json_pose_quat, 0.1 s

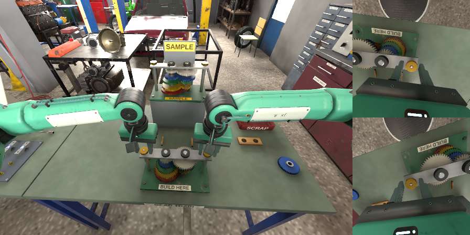R 423 -125 170, 1 0 -100, 19 98 0, 40. L 442 105 169, 0 0 -100, 14 99 0, 40. Base. Camera 138 -3 609, 73 -2 -68, -3 -100 0
{"right": {"position": [0.423, -0.125, 0.170], "rotation": [0.004, 0.097, 0.995, -0.001], "gripper": 0.040}, "left": {"position": [0.442, 0.105, 0.169], "rotation": [0.002, 0.068, 0.998, -0.002], "gripper": 0.040}, "base": [0.000, 0.000, 0.000]}

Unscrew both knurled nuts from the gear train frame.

{"right": {"position": [0.423, -0.125, 0.169], "rotation": [0.004, 0.330, 0.944, 0.003]}, "left": {"rotation": [0.001, 0.303, 0.953, -0.002]}}
